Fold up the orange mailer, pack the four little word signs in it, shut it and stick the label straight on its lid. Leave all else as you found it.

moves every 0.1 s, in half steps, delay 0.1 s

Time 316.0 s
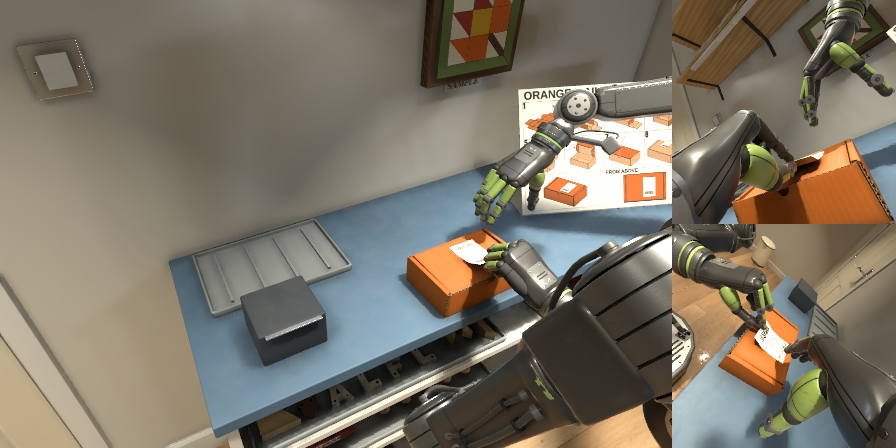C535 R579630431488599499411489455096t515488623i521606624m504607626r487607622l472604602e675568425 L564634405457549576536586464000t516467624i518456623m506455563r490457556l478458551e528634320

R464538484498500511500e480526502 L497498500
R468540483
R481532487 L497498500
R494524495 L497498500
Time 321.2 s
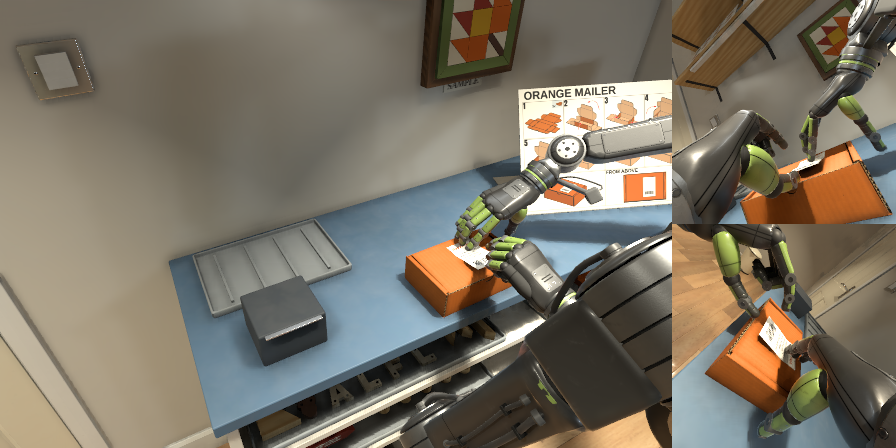C535 R571643427473596504414478453096t515488623i521605624m504608625r487607622l472604602e673579424 L565632402460549577535586463019t515478624i515430625m507457574r490460566l478461560e526634318

Rm501486503
L497500502
L495500503
Ri500501500
hold
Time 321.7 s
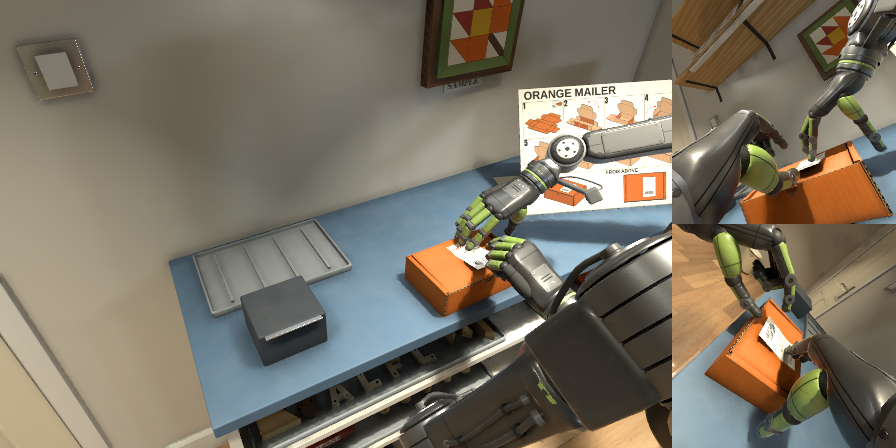C535 R571643427473596503414477453096t515488623i521604625m504607625r487607622l472604602e673579424 L565632402460549577535586463018t515476624i516430625m507457574r490460566l478461560e526634318

L498500501
Ri500501500
R503520500501502484500 L501500494
R500508500501502480500m501486502 L507498483
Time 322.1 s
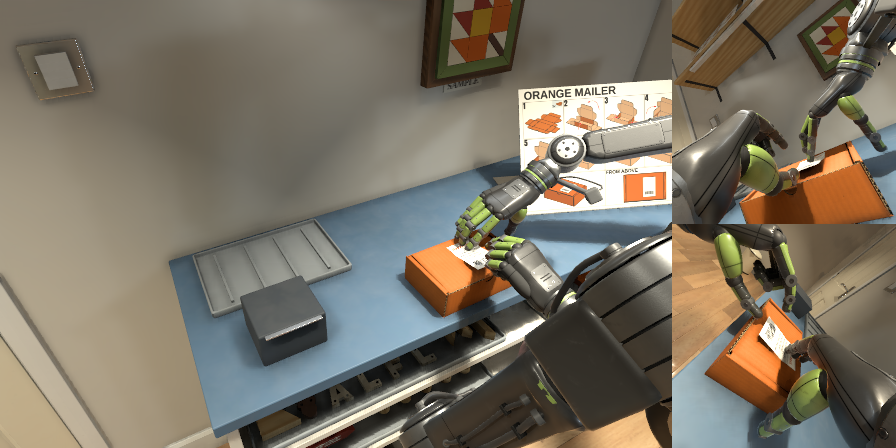C535 R571643427474596503414478454096t515488623i521606624m504608625r487607622l472604602e673578424 L565632402460549577535586463018t515476624i516430625m507457574r490460566l478461560e526634317

R498496501503502480500m501485502 L508492473
R498484501e482462510 L504486463e494500487
R503478500e489466508 L481478455500498500500
R502474499m501494501 L443470447500496500500
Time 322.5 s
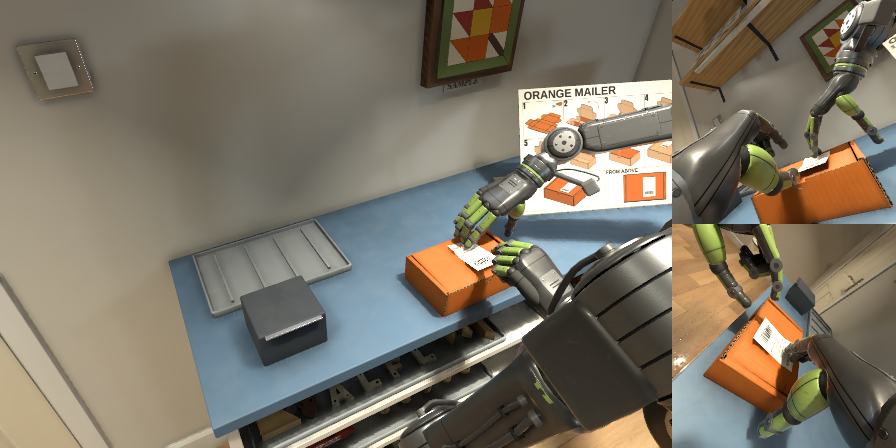C535 R571640428481598504412485454096t515488623i521606624m505594627r487607622l472604602e671572426 L565629395460550577535586463018t515476624i516430625m507457574r490460566l478461560e525634314

R503476490m500508499 L414468458499494498500
R510482476m499512498 L398468484497496500500e415454467
R514492468m499511498 L394470509496500498500e411440477
R514502468 L393472522495502496500e413434478
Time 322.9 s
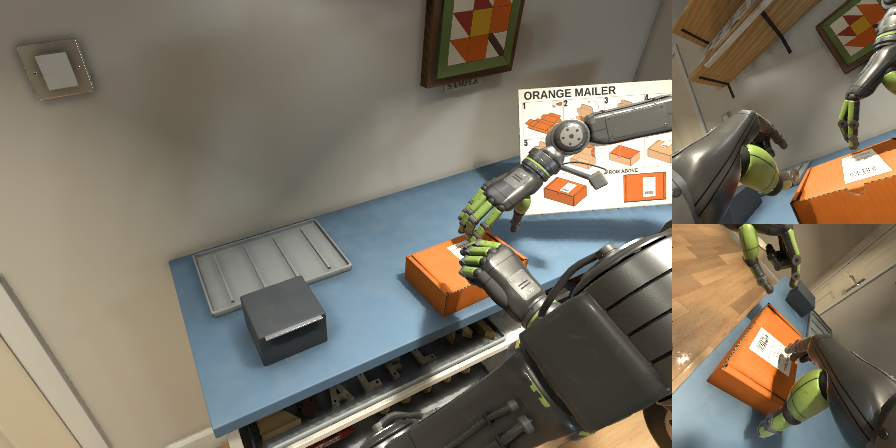C535 R573636424482598505412486454096t515488623i521606624m504604626r487607622l472604602e673569425 L544623391459552575537585462018t515476624i516430625m507457574r490460566l478461560e507625306

R513512476 L394472523493502497500e419430476
R508522484 L394470523493500497500e426424474
R503524493 L391468523494500495500e433418471
R500524497 L392470524494500495500e443420467
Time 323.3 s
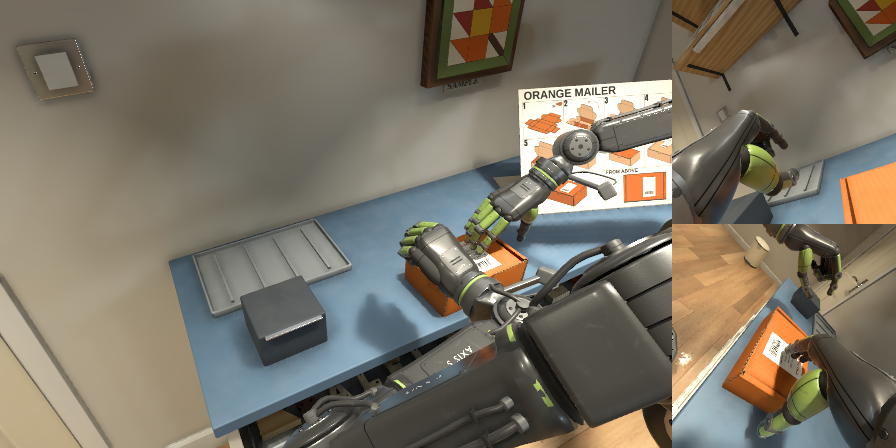C535 R575640421482598505412486454096t515488623i521606624m504606625r487607622l472604602e674570425 L521617396461557573539582457018t515476624i516430625m507457574r490460566l478461560e491608301

R502518499 L394472523493502497500e451420466
R502514499 L394470523493502497500e460420467
R502514499 L415476518
R502512499499500496500 L459488507499500498500
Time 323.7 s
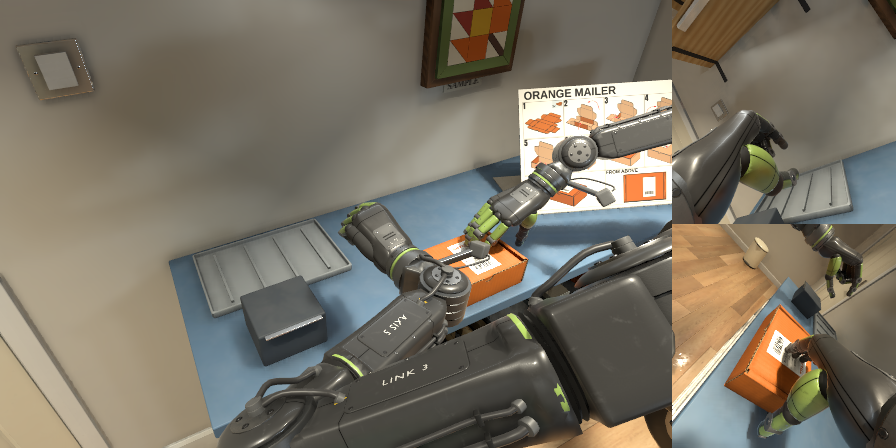C535 R574642421480598505412484454096t515488623i521606624m504607624r487607622l472604602e675572425 L500612401464561571540579453018t515476624i516430625m507457574r490460566l478461560e482593294

R502506499i500499500
R502494499m500499502
R504482495
R507472485 L502498499
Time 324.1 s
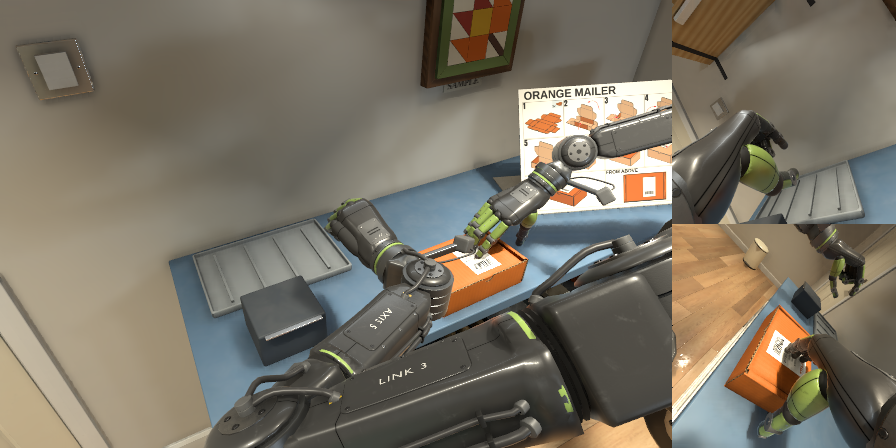C535 R575641420482598504412485454096t515488623i521605624m504606626r487607622l472604602e675571425 L498612402464561571540579453018t515476624i516430625m507457574r490460566l478461560e482592293

R511476478
R516490471m500500499
R516506477
R508518487
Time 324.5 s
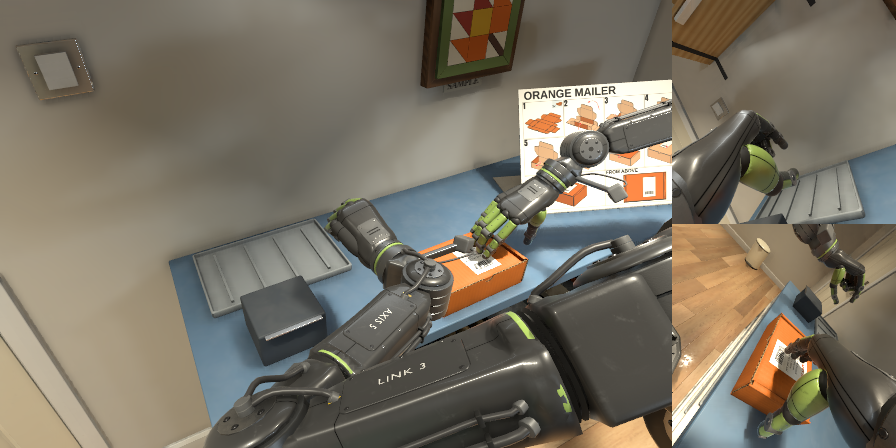C535 R577638416482598505412486454096t515488623i521605624m504606625r487607622l472604602e677568424 L499611401464561571540579453018t515476624i516430625m507457574r490460566l478461560e482592293

R504524495
R502522499
R500516500
R502516499e494500502
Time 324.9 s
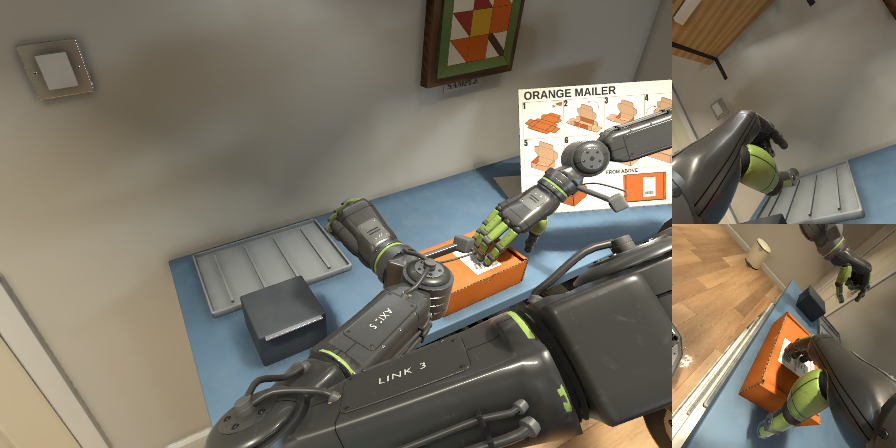C535 R577642415481598504412485454096t515488623i521605624m504606624r487607622l472604602e677571424 L499611401464561571540579453018t515476624i516430625m507457574r490460566l478461560e482592294

hold
R502514499m500500502 L500500500
hold
hold
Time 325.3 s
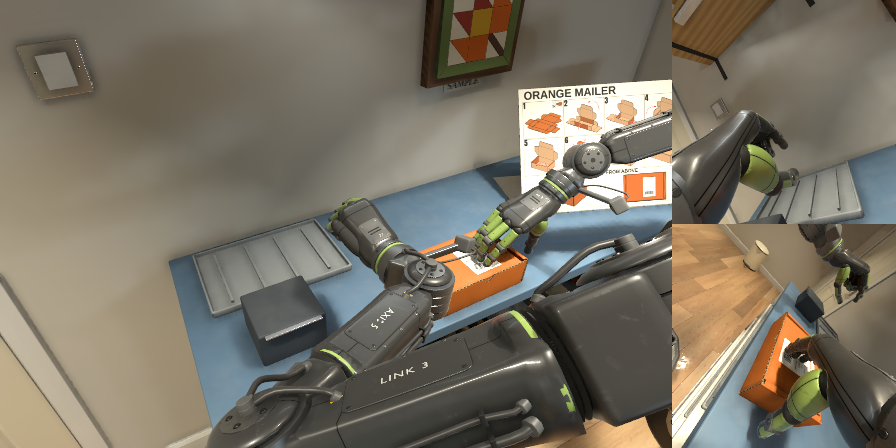C535 R577642415479598504412483455096t515488623i521606624m504607625r487607622l472604602e678571424 L499611402464561571540579453018t515476624i516430625m507457574r490460566l478461560e482592294

hold
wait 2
Ri500499500 L502500499
Ri500500501
Rm500499502
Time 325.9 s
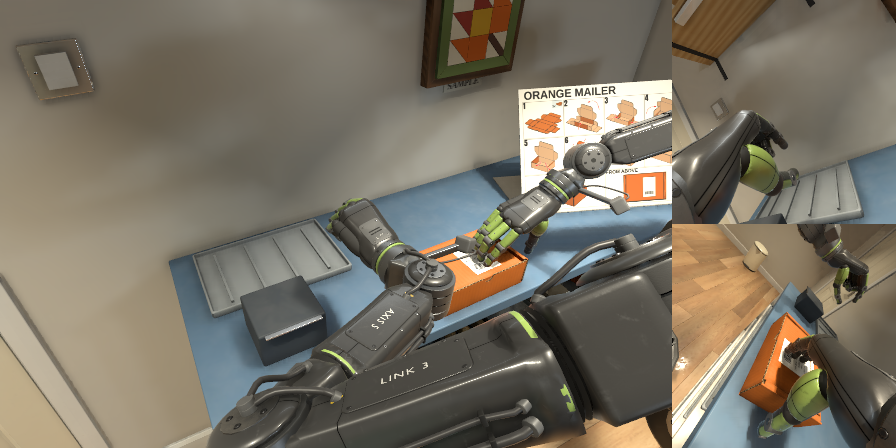C535 R577642415479598504413483455096t515488623i521606624m504607625r487607622l472604602e678571424 L499611401464561571540579453018t515476624i516430625m507457574r490460566l478461560e482592294

Rm500499502
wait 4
Rm500497502
hold
Ri500499500
Ri500498500m501496501
Ri500497500m501495501
Ri500496501
R503508500i500496502
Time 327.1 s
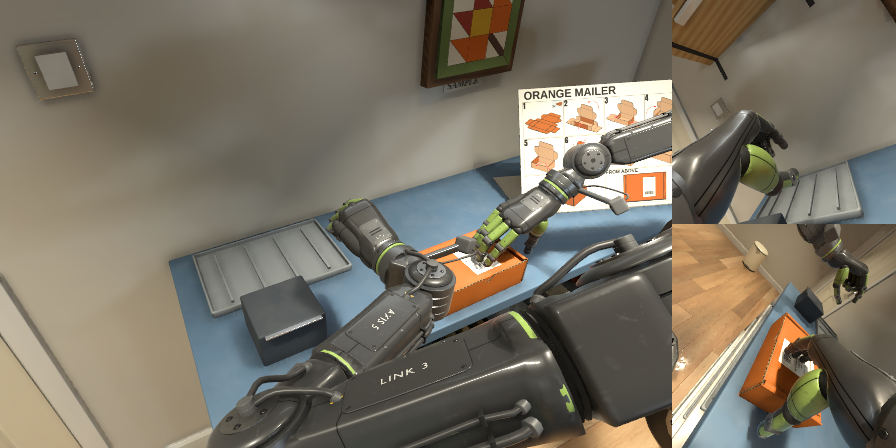C535 R577642415479598504413483455096t515488623i521604624m504608625r487607622l472604602e677571424 L499611401464561571540579453018t515476624i516430625m507457574r490460566l478461560e482592294

R503498500i500495502m501495502
R503490498i500493502
R505484494i500493502m501495501
R508488490i500495501m500498500
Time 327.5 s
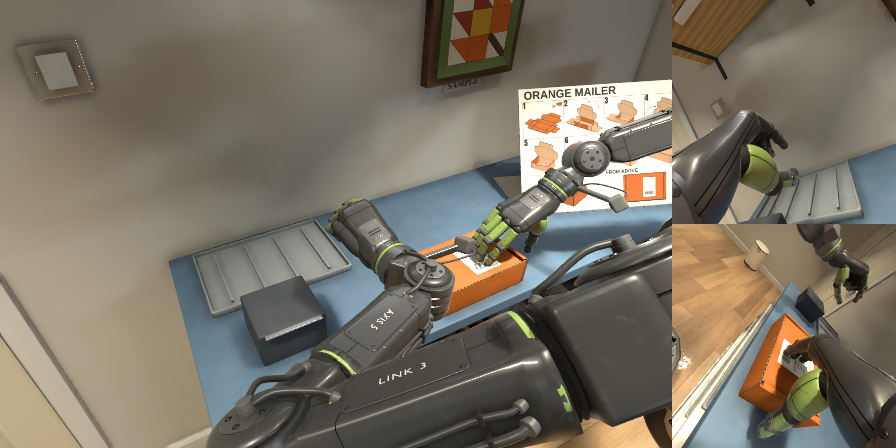C535 R577641415481598504412485455096t515488623i521598626m505604627r487607622l472604602e677569424 L499612402464561571540579453018t515476624i516430625m507457574r490460566l478461560e482592294

R508496490i500504499m499502499
R507508493i500509498m499504499
R504516495i500509498
R502516499
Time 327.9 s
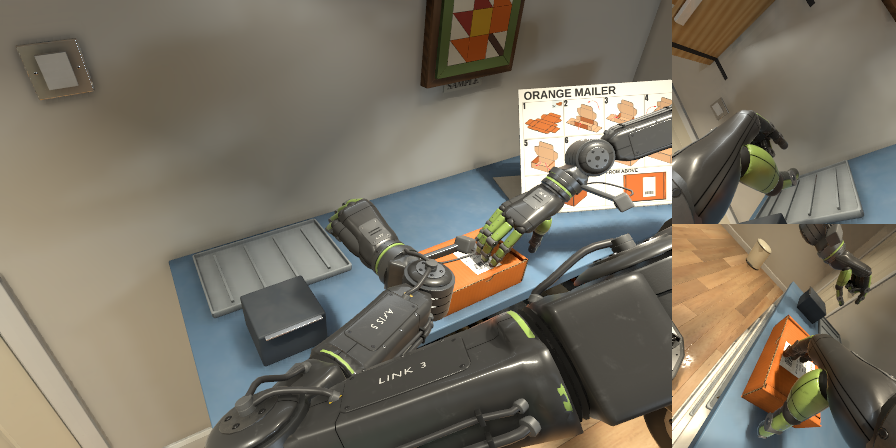C535 R579641413482598505412486454096t515488623i521603625m504606626r487607622l472604602e678569424 L499611401464561571540579453018t515476624i516430625m507457574r490460566l478461560e482592294

R502514499
R502514499i500501500
hold
hold
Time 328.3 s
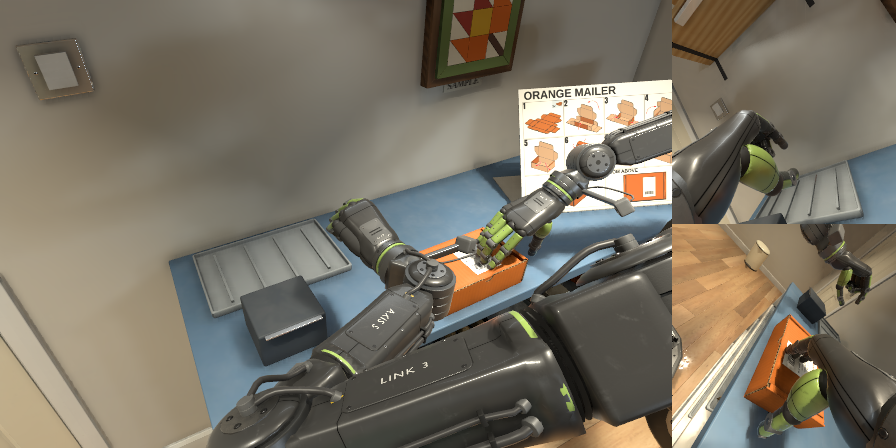C535 R578642413480598504412484455096t515488623i521606624m504607625r487607622l472604602e678570424 L499611401464561571540579453018t515476624i516430625m507457574r490460566l478461560e482592294

L499498498
hold
Rm501499501
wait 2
R502498499i501500500 L487492492t500506500i499493500
R502482499 L474482487t500518500i499482500
